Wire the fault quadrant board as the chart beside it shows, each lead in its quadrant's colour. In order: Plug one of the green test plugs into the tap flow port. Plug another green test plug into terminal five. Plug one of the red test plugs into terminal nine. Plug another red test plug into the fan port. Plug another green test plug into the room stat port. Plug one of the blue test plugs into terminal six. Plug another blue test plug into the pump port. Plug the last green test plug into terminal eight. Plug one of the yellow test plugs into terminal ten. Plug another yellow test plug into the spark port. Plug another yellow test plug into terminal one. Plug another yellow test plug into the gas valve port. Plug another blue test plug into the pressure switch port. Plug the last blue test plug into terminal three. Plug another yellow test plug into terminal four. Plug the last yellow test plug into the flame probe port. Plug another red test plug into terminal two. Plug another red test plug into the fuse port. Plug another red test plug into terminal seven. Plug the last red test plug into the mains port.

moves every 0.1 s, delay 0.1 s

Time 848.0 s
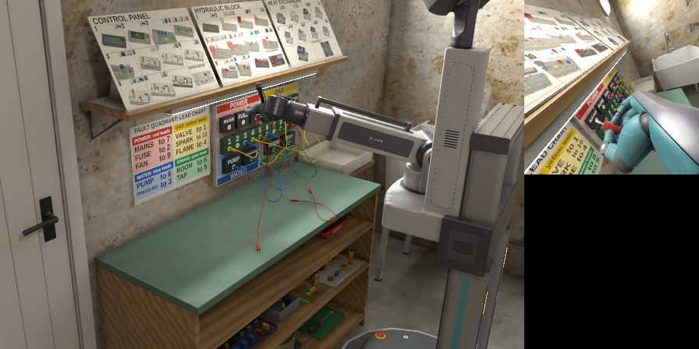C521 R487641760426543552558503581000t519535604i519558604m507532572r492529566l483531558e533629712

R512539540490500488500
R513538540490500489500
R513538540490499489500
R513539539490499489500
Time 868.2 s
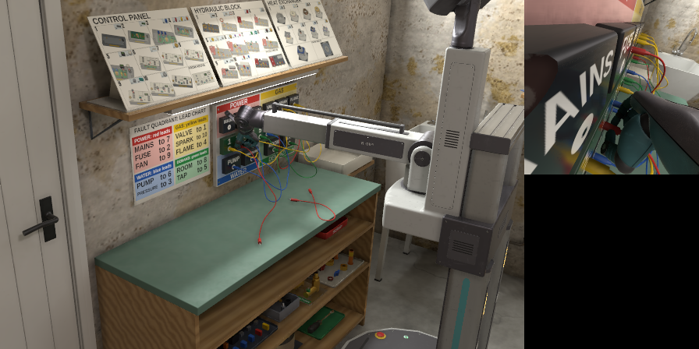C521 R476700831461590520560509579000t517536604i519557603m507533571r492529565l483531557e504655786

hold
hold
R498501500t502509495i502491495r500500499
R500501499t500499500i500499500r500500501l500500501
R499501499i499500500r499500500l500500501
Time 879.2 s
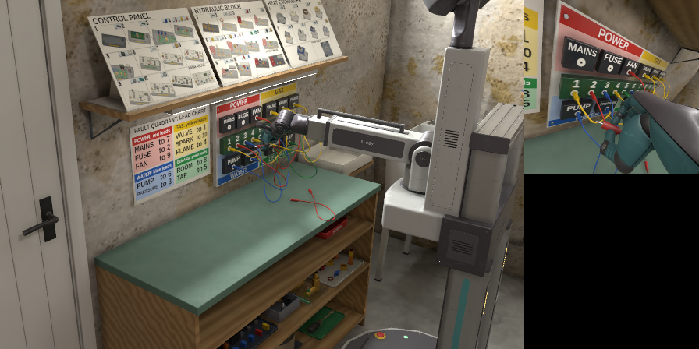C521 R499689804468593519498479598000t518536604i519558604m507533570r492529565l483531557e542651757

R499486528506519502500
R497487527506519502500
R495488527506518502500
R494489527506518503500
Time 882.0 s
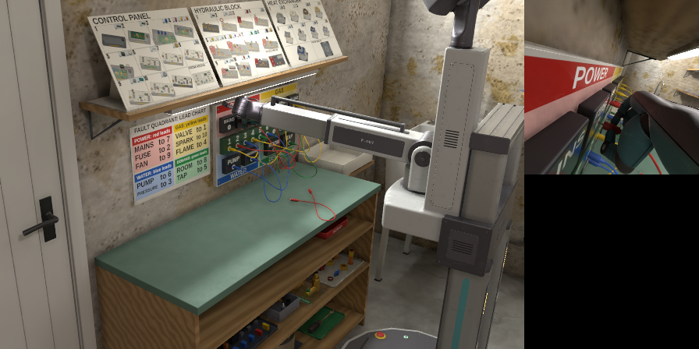C521 R485676838487586550557466575000t518536604i519558604m507533577r492530570l483531562e502646781

R492501506t502512493i502487492m500499496l501500497
R493501506t502513492i502486491m500500496r500500496l501500498
R493502505t503515491i503485490r500500496l501500498
R492502504t505517489i503484488m500500498
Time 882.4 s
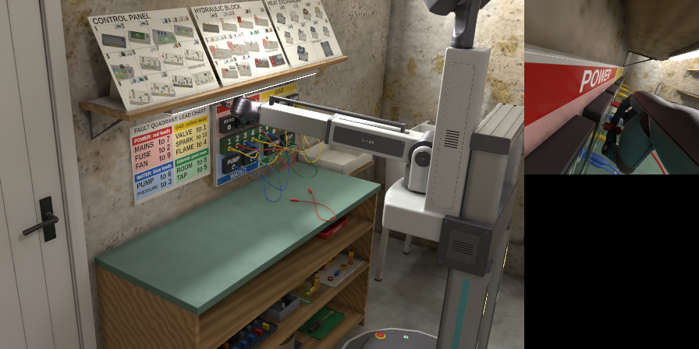C521 R484676840487586550557466575000t516537604i520557603m507533572r492529566l483531558e500646782

R492502504i503483488
Rt505517488m500500499
hold
hold
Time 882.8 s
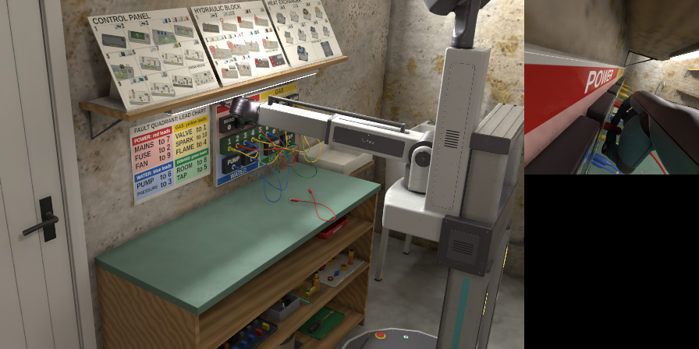C521 R483676840486586550557466575000t517537604i519557603m507533570r492529564l483531557e499646782

R498501501t504514491i503486491
R500501499t502506497i501495497r500500499
R500501499t499500500i500501500r500500501l500500501
Rt499499500r499500500l499500500
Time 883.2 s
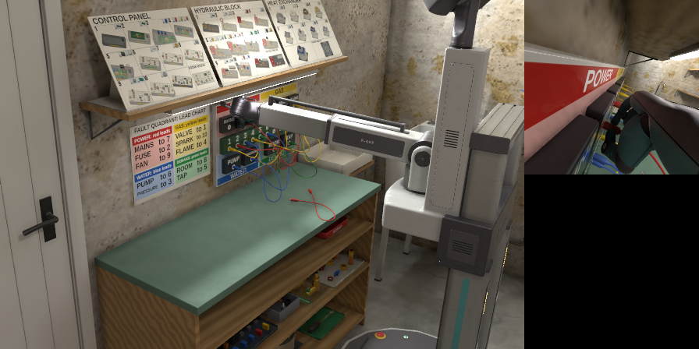C521 R483676840486586550557466575000t517537604i519558603m507533570r492529564l483531557e499646782

Rt499498500r500500499l501500500
Rt500498500i500499500r500500499l501500500
Rt500497499i500501500l501500500
Rt500494501i499505501m500500505r500500503l500500502
Rt501495501i499507501m500502509r500499506l500500508
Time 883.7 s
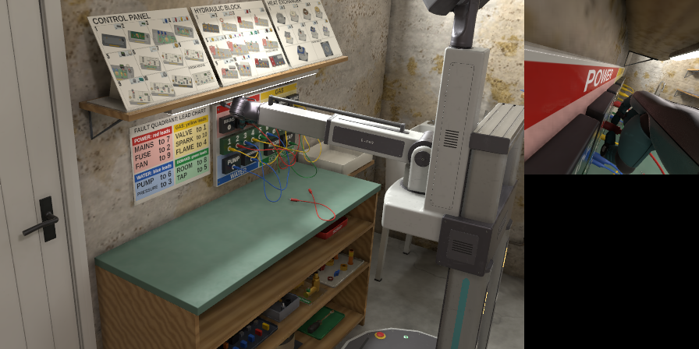C521 R483676839486586550557466575000t517533604i519561604m507533570r492529564l483531557e499646782

Rt501497500i499506501m500502509r499501509l500500506
R501500500i499502501m499503509l500501509
R504498498m499502507r499502505
R508496495i500499500m500501503l500501505
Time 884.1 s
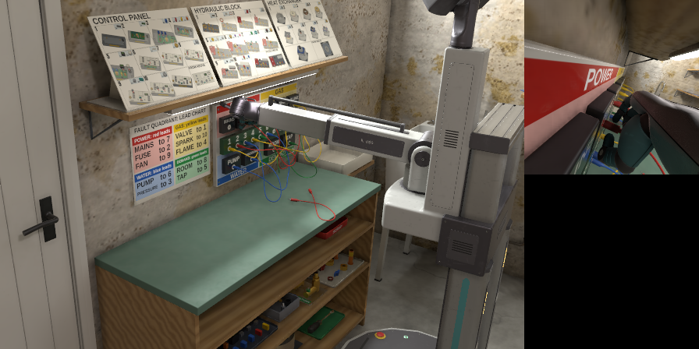C521 R483676839487586550557466575007t518529604i518567605m506535581r492530574l482531565e499646781

R514496489i500499500m500501503r500501503
R521497483l500501502
R528498479l500501502
R532499476m500500502l500501502
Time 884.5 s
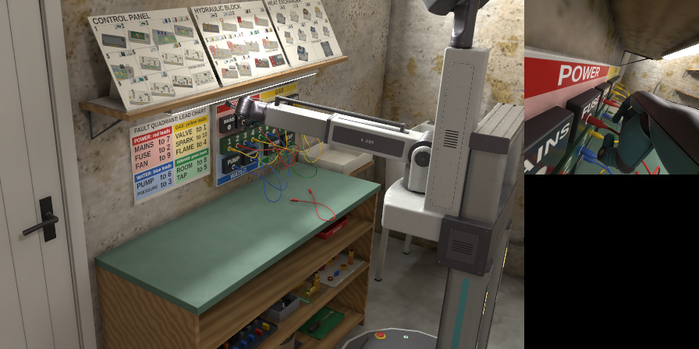C521 R490675833486586550557466575007t518529604i518566605m506536585r492531577l482532569e505645777

R536499473
R538498472
R540497472
R541497473
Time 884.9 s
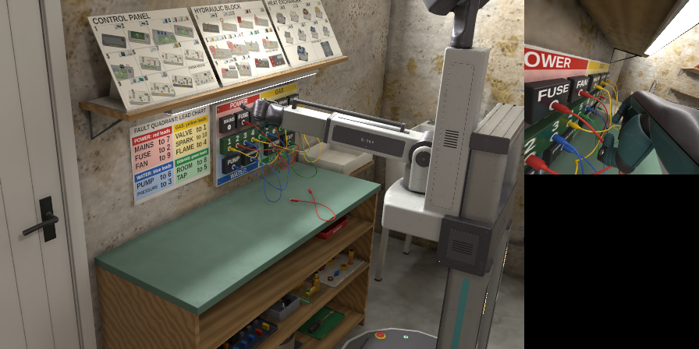C521 R505674821486586550557466575007t518529604i518566605m506536587r492531578l482532570e520644766

R541496475
R539496478
R531497484
R520498490
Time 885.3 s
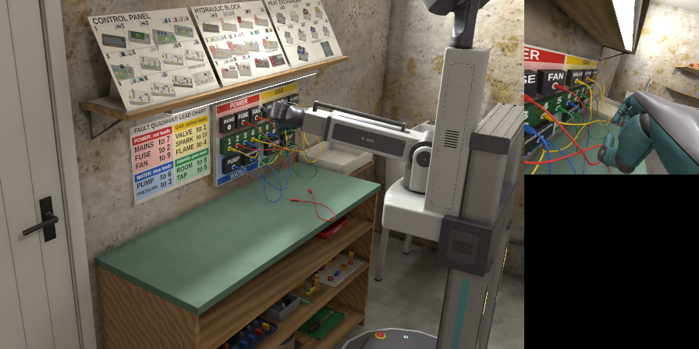C521 R522672811486586550557466575007t518529604i518566605m506536587r492531578l482532570e538643755

R510499496
hold
hold
hold
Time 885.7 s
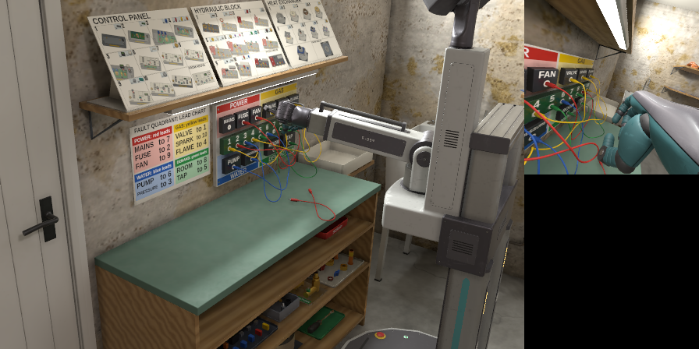C521 R526672809486586550557466575007t518529604i518566605m506536587r492531578l482532570e543643752

hold
B499501500
B495508500
B489519500
B484529500
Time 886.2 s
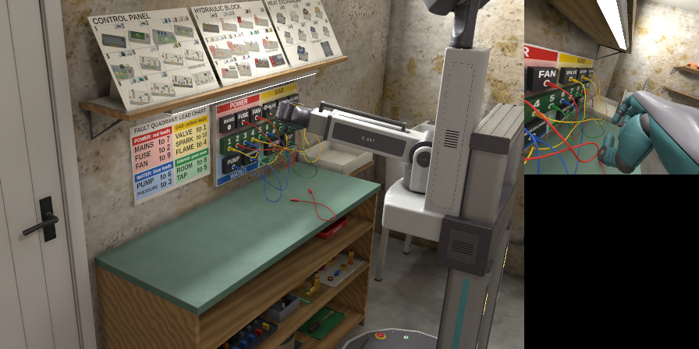C521 R526672808487586549557466575007t518529604i518566605m506536587r492531578l482532570e543643751

B482532500
B482530500
B486523500
B494511500
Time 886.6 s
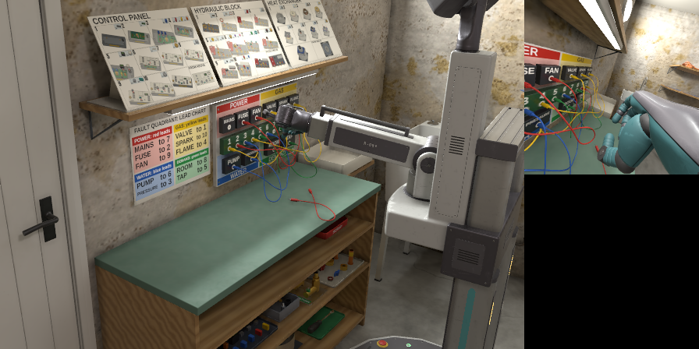C521 R525672792487586550557465575007t518529604i518566605m506536587r492531578l482532570e543643737

hold
hold
hold
hold
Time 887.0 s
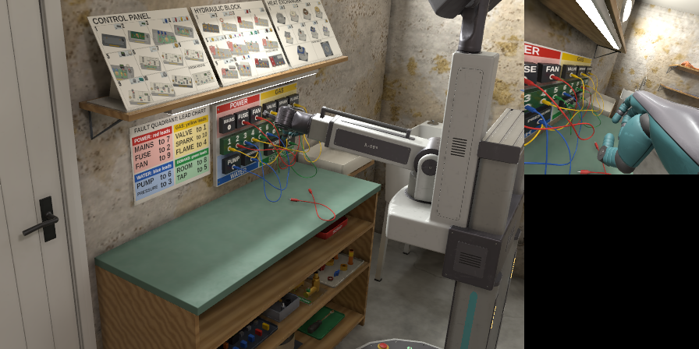C521 R525672791487586549557466575007t518529604i518566605m506536587r492531578l482532570e542643734

R502512505498499500500t500497500i500503500
R506525512495498501500t499493501i499506500
R509538517493496502500t499492502i499508500
R511545518492495503500t499494501i499506500
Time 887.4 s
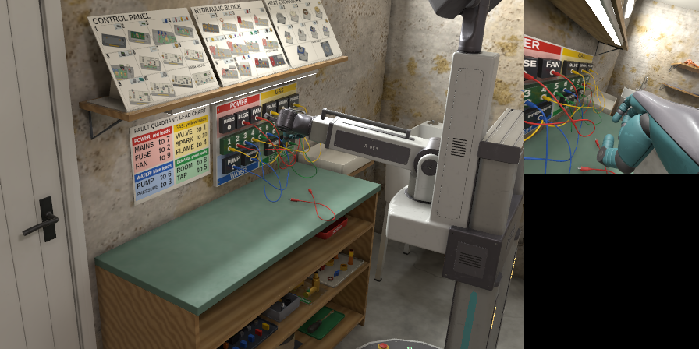C521 R527677792485587547556468577011t518527604i518569605m506536587r492531578l482532570e544646736

R512549519491495503500
R512549520492494504500
R512549520493494505500
R513549519493494505500
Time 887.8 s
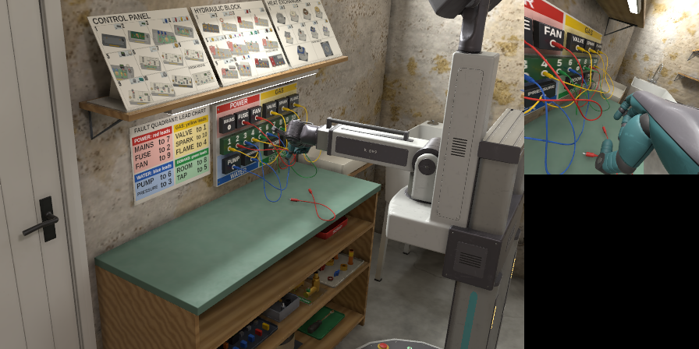C521 R531697799478591535551480584020t517521605i517575605m506536587r492531578l482532570e553658745

R513550518493493506500
R514550518494493506500
R515550517496493506500
R515551517496493507500
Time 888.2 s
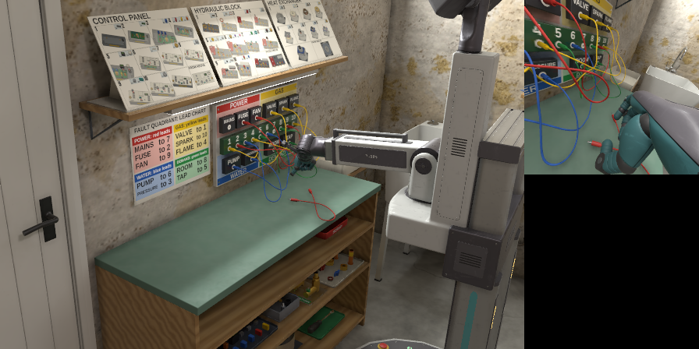C521 R536718806468592524544492590020t517521605i517575605m506536587r492531578l482532570e563672753

R515549516497492508500
R515546515497492508500
R513537511498494506500
R509526508499496504500
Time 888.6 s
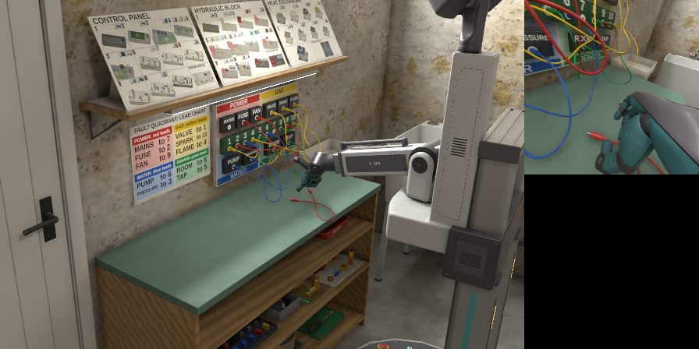C521 R542739813455588515534501594020t517521605i517575605m506536587r492531578l482532570e575689761

R505514505500498502500
hold
hold
R499500500
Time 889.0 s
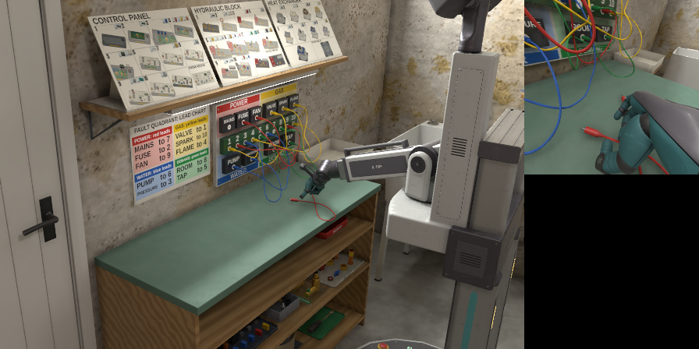C521 R545746815451586513530503595020t517521605i517575605m506536587r492531578l482532570e579694763

hold
hold
R499501501
hold
R499501500
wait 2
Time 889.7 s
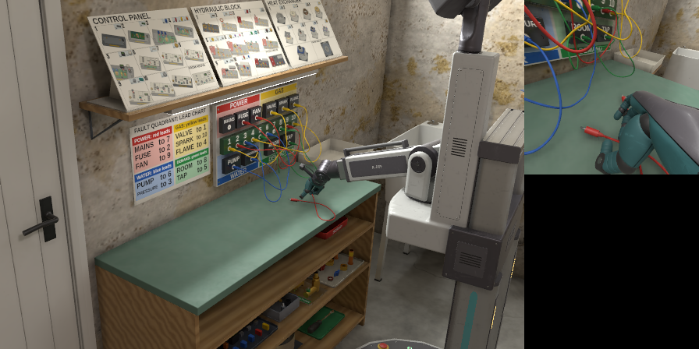C521 R544746814451586513530503595020t517521605i517575605m506536587r492531578l482532570e579695763

hold
R493507503500499500500t500503499i500496500
R486515506t501504499i501495500
R483518507500499500500t501504499i501495500
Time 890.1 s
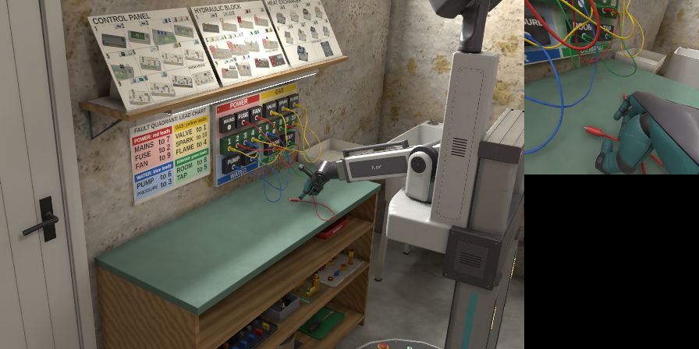C521 R543748815451586513530502595018t517522605i517573605m506536587r492531578l482532570e578695764

R484517506t501504499i501495499
R487513505i500495500
R491510503t500502500i500495500
R496509502t500502500i501495500
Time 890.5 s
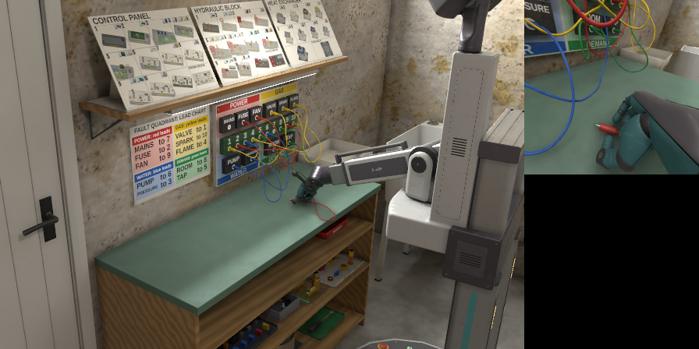C521 R537754817451586513529502596010t518527604i518567605m506536587r492531578l482532570e572702767

R499508501t500503500i501495499
R499507500t500504500i501495499
R499507500t500504500i500496500
Ri499501501
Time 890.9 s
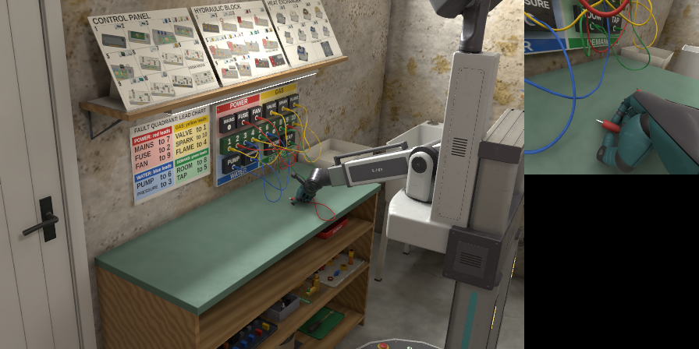C521 R536756817451586513529502596004t519530603i519561603m506536586r492531578l482532570e571704767

Rt499504501
R499504501499500500500t498504501
R499503501t498504501
Rt498505501
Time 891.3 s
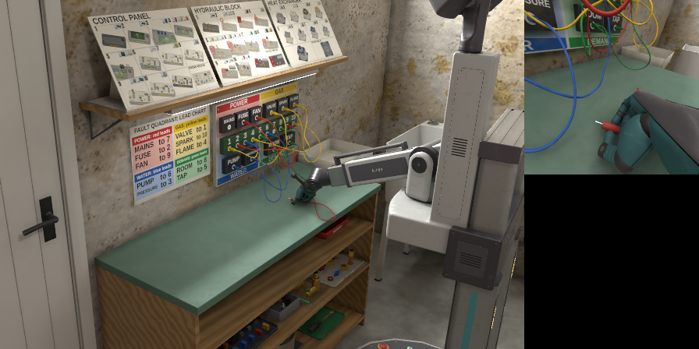C521 R536756817451587512529503596000t519533604i519560603m506536586r492531578l482532570e571704767

hold
Rt499502500i500501501
Rt499506497i501494498m500500498r500499498l501500499
Rt500513492i502487493m500498496r500499496l501499496
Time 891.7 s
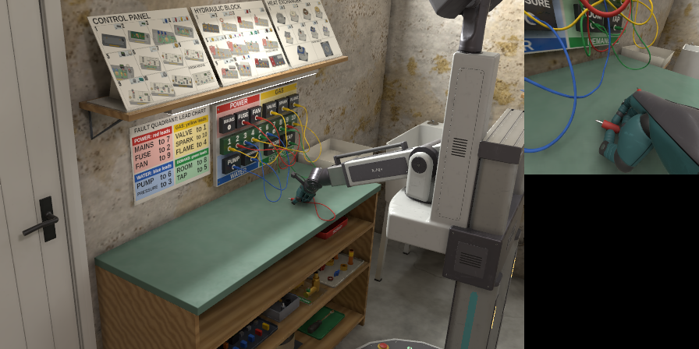C521 R536756817451586512529503596000t519535604i519561603m506536586r492531578l482532570e571703767

Rt501518489i504483490m500498496
Rt501518490m500498496r500499496l502499496
Rm500498496r500499496l502500496
Rt501518489m500499496r500499496l501500496
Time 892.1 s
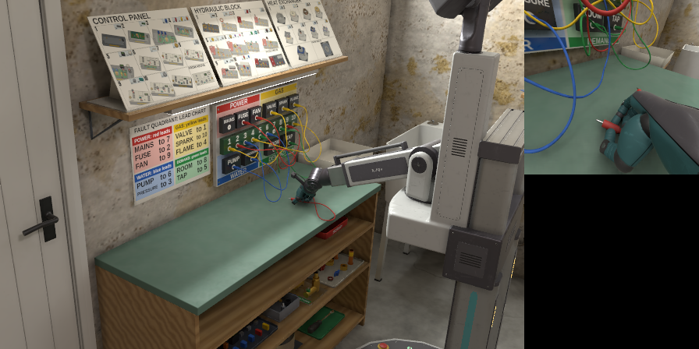C521 R536756817451587512529503596000t519537603i519558603m507534582r492530574l483531565e571704767

Rm500499496r500499496l501499496
Rm500499496r500499496l500499496
Rm500499496r500499496
Rm500499496r500499496l500500498
Rt501514492i503488493
R499500501t500505498i501496498m500500501r500500501
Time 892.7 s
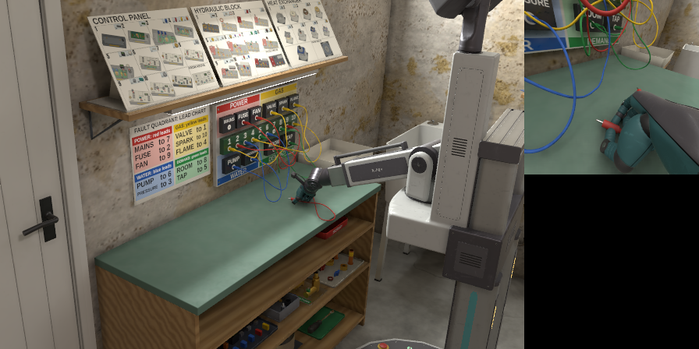C521 R536756817451586512529503596000t519537603i519558603m507532574r492528568l483530558e571704767

R499498501t500499500i500501500m500501503l500500501
R499497501
Rt500499500
R500499500t500499500i500500499
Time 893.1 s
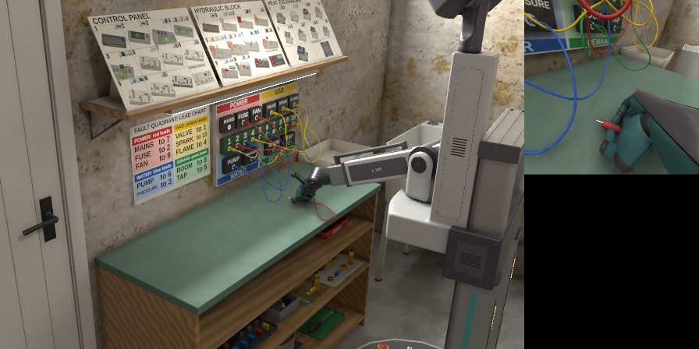C521 R536755817451586512529503596000t519536604i519561603m507533577r492528569l483530559e571703767

Rt500497499i500502500
Rt499494500i499505501m500501503r500501503l500500502
Rt499493500i499506502m500502504r500502505l500501505
Rt499499501i500501501m499503509r499503508l499502511
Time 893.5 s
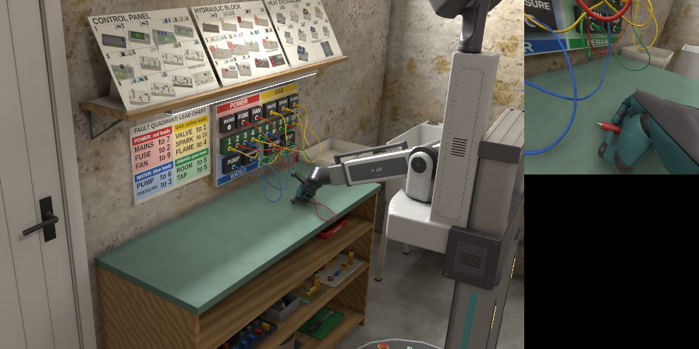C521 R536755817451586512529503596002t519531603i518564604m507533578r492529571l483530560e571703767

R500503501t499505500i500496500l499502510
R500508501t499505500i500496500
R499508501t500504500i501496500m500501502r500500501
Ri500496500
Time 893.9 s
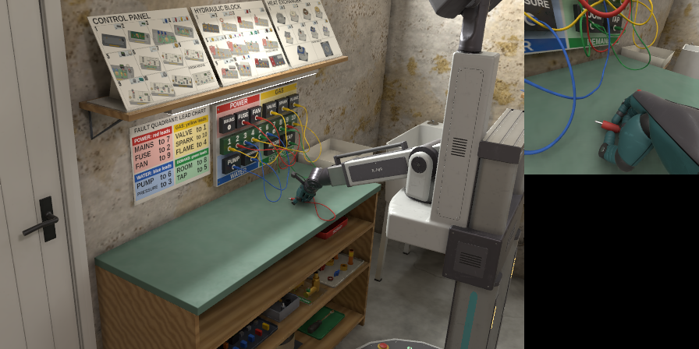C521 R536756817451586512529503596000t518533603i519562603m506536586r491532578l482532570e571703767

hold
R499504501t499499500i499500501
Rt499507497i501493497m500499498r500499497l501500498
Rt501514493i503487493m500498496r500499496l501499496
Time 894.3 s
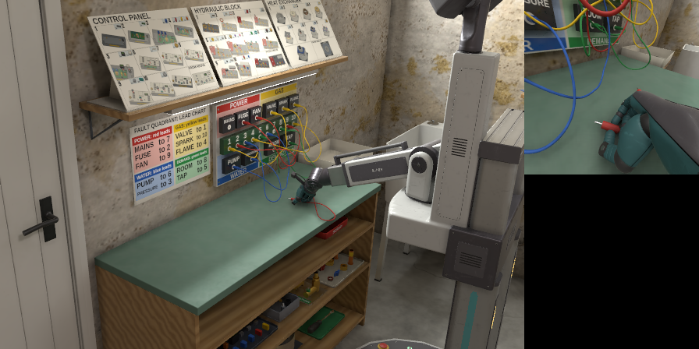C521 R536756817451586512529503596000t519534603i519559603m506536586r491531579l482532570e571704767

Rt501518490i503483489m500498496r500499496
Rt501518490m500498496r501499496l502499496
Rt501518490i504484489m500498496r501499496l502500496
Rm500499496r500499496l501500496
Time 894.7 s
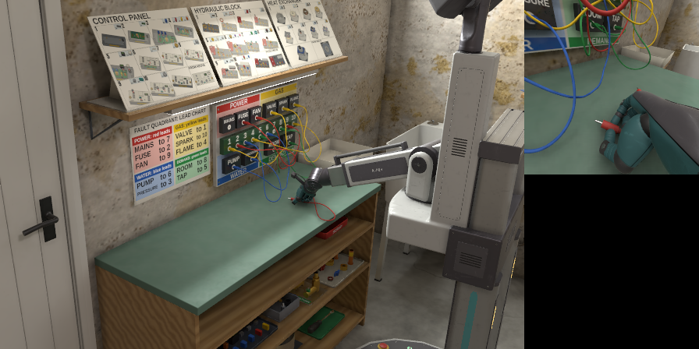C521 R536756817451587512529503596000t519536603i520557602m506534581r492530575l483531565e571704767

R499501501t500514492i502487492m501499496r500499496l501499496
R499497501t500512494i502489494m501499496r500499496l500499496
R498489501t500510494i502491495m500499496r500499496
R499479500501501501500t500507495i501493496m500499496r500499496l500500498
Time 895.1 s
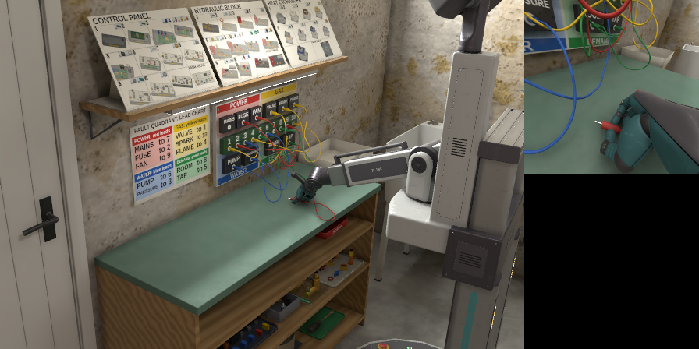C521 R536755817451587512529503596000t518536604i521558603m507532576r492529570l484530560e571703767

R498472497504503502500t500503497i499496498m500499496r500499496l500501498
R495470493508506504500t500502498i499497498m500500498r500500496l500501499
R492470490510509506500m500501499l500501501
R490468488512511507500i500495498r500501498
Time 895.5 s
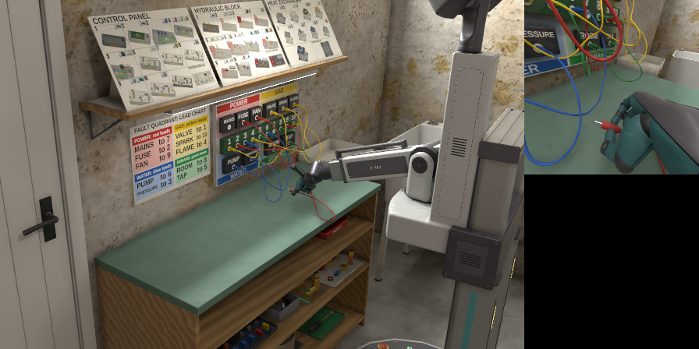C521 R535743815449583521535497594000t518536604i519559604m507531572r492528566l483531557e571696763

R490467488513512508500t500503498i501494497r500501498
R491465488513512509500m500501499
R493463490513512509500t500504497i501493496r500500497l501500500
R494461492514512509500t500505496m500500498
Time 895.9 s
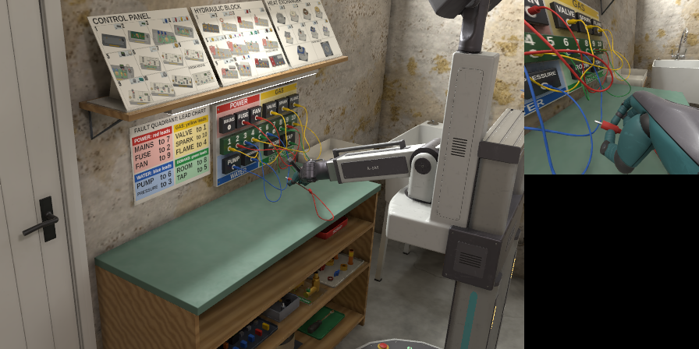C521 R531728811446571544551486585000t518536604i519559604m507533572r492529566l483531558e566691752

R496459495514512510500t500505497l500500499
R497456496513512510500
R498454496513512509500
R499453496512512509500
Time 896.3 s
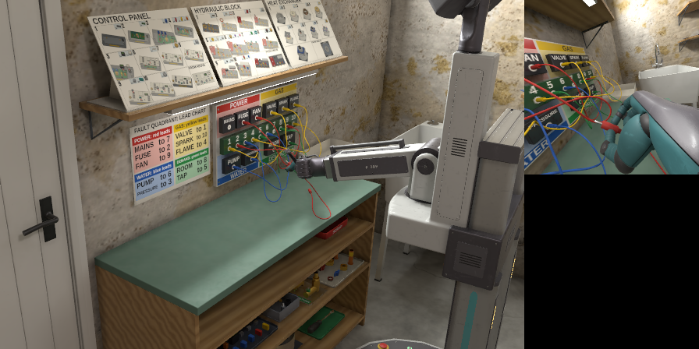C521 R530709809447554565567480571000t518536604i519559604m507532570r492529564l483531557e561685744

R500452498512511509500
R502452499511510508500
R504452501510509508500
R505452502510509508500
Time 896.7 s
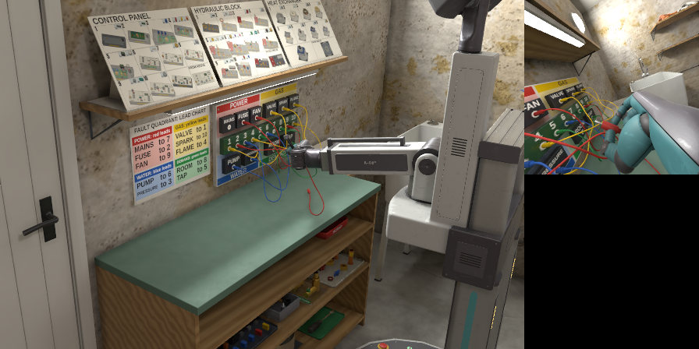C521 R531688808453537580579478557000t518536604i519559604m507532570r492529564l483531557e556676740

R505451502509508508500
R505451501508507507500
R505451500508507507500
R504452498507507506500
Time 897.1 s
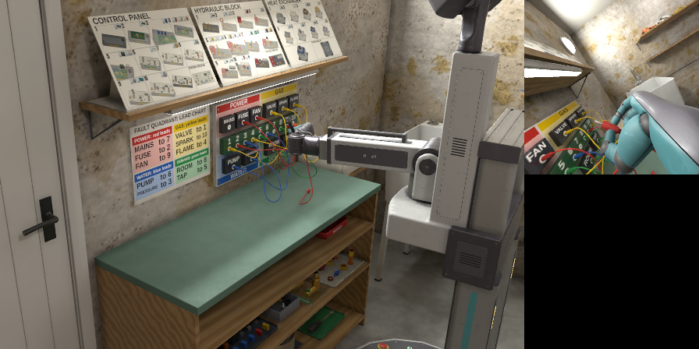C521 R533667809459522588587481545000t518536604i519559604m507532570r492529564l483531557e553665740

R503451496506507506500
R501451493506506506500
R499452490505506506500
R498452487504506506500
